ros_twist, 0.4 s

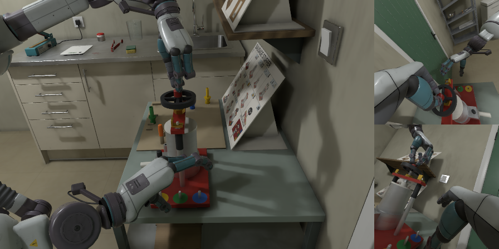R 823 -255 974, 54 51 -67, 63 28 72, 119, tips 21 -14 152, 30 130 154, 6 130 154. L 809 -64 1152, 0 0 -100, -50 87 0, 0, tips 21 -42 154, 24 -72 155, 9 -55 93. Base. Camera 875 -734 1419, -6 86 -51, 100 4 -6

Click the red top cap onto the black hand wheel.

right_twist: {linear: {x: 0.000, y: 0.000, z: 0.000}, angular: {x: 0.00, y: 0.00, z: 0.00}}
right_gripper: {position: 0.119}
right_thumb: {thumb_x: 0.000, thumb_y: 0.000, thumb_z: 0.000}
right_index: {index_x: 0.000, index_y: 0.000, index_z: 0.000}
right_middle: {middle_x: 0.000, middle_y: 0.000, middle_z: 0.000}
left_twist: {linear: {x: 0.004, y: 0.002, z: -0.041}, angular: {x: 0.00, y: 0.00, z: 0.00}}
left_gripper: {position: 0.000}
left_thumb: {thumb_x: 0.002, thumb_y: -0.008, thumb_z: -0.004}
left_index: {index_x: 0.000, index_y: 0.005, index_z: -0.002}
left_middle: {middle_x: 0.000, middle_y: 0.003, middle_z: -0.001}
cmd_vel: {linear: {x: 0.000, y: 0.000}, angular: {z: 0.000}}
